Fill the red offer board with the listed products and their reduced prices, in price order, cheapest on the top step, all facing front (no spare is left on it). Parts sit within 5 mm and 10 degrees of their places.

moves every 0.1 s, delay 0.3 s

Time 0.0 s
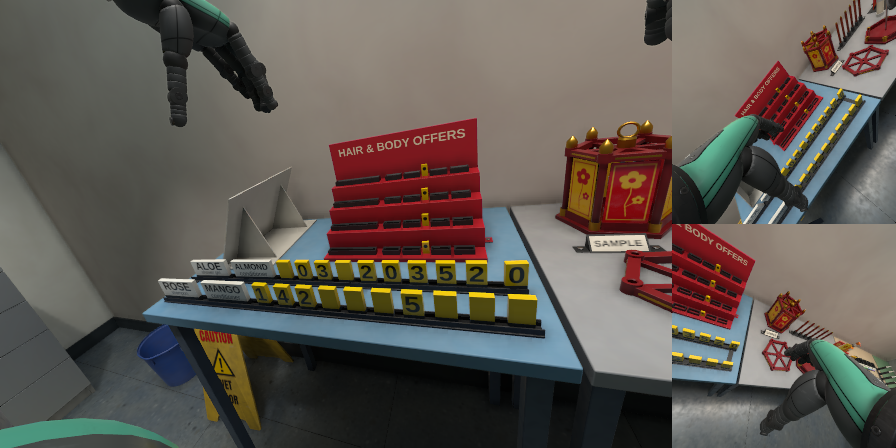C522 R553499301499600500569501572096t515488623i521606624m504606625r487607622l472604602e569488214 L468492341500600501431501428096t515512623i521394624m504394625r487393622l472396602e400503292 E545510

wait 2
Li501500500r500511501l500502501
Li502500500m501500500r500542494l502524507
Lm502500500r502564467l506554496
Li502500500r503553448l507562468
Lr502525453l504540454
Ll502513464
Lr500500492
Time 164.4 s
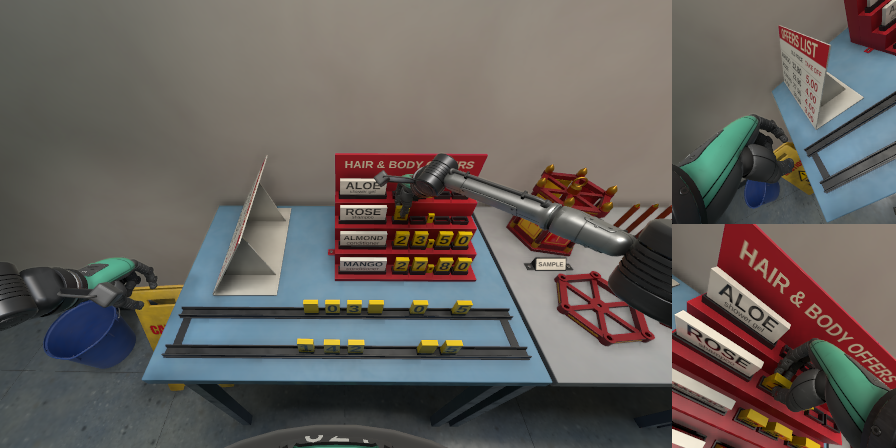C546 R546628386500600503502497600016t516530625i525563626m506560624r490542560l479541555e591562291 L406621319500600501498501400005t515461624i521418625m506463572r490460566l478461560e371531228 E500546

Rm500516503r500500502
Rm501516503r500500502l500500502
R502501503i500502500m501516504
R502496503m501516505r500499501l500499501
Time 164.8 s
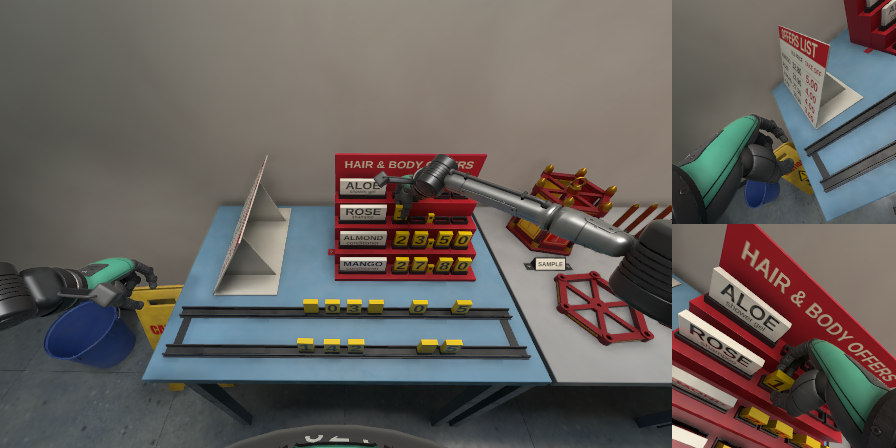C546 R546628386500600503502497600028t515525625i523568625m506566622r490542563l478541557e591562291 L406620319500600501498501400005t515461624i521418625m506463572r490460566l478461560e371531228 E500546

R501488503m501516505r500499501
R501478502i500499500
R500473501500499500500r500499501l501499501
R499475498500496500500m500494499
R497483492500488500500m499487498
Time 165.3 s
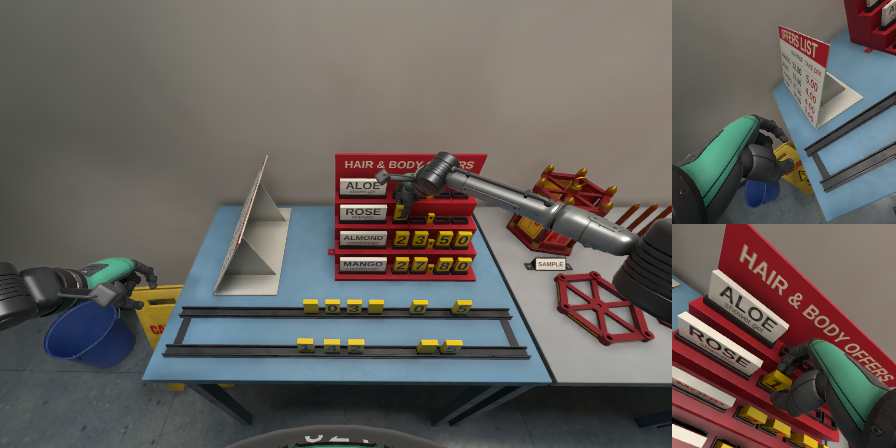C546 R546626386500600502503498600032t515525625i523570625m506572626r490541565l478540559e592561291 L406621319500600501498501400005t515461624i521418625m506463572r490460566l478461560e371531228 E500546

R495495484499476500500m499487498
R494505479499467500500
R493511478499464500500e513497491
R492514478500463500500
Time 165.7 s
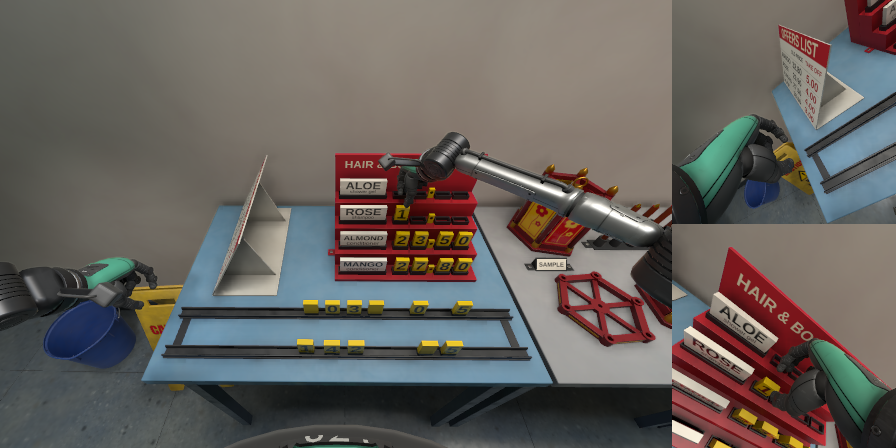C546 R545616384500600502491498600032t515524625i523569625m506574626r490540566l479539560e597557288 L406621319500600501498501400005t515461624i521418625m506463572r490460566l478461560e371531227 E500546

R492514479500463500500
R492515478499463500500
R491514478499463500500
R491514477499463500500
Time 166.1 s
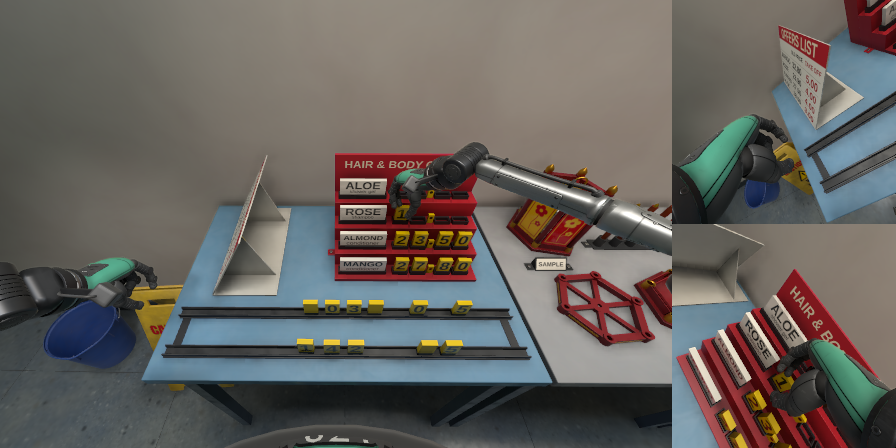C546 R542620376500600501448499586030t515524625i523569625m506569625r490540566l479539560e601557285 L406621319500600501498501400005t515461624i521418625m506463572r490460566l478461560e371531228 E500546

R492514478500463500500
R492514478500463500500
R492514478500463500500
R492514478500462500500
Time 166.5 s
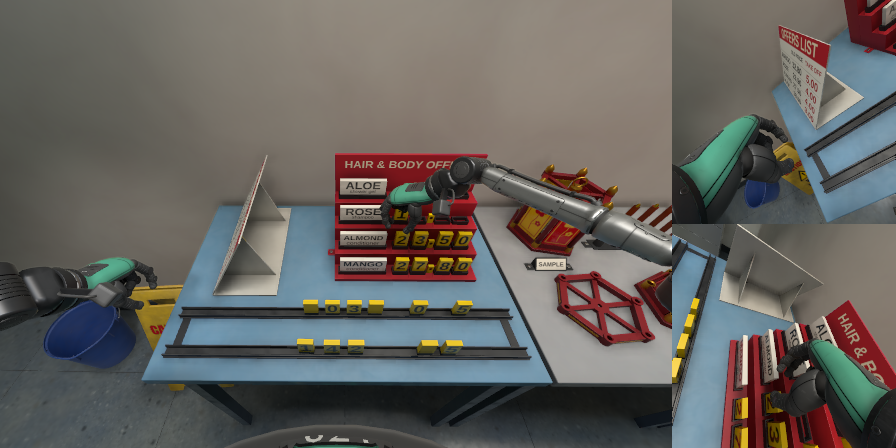C546 R538627365499600500409499542030t515524625i523569625m506569625r490540566l479539560e598562286 L406621319500600501498501400005t515461624i521418625m506463572r490460566l478461560e371531228 E500546

R492514478500462500500e478503513
R492514478500463499500
R492514478500464499500
R492514478500463499500
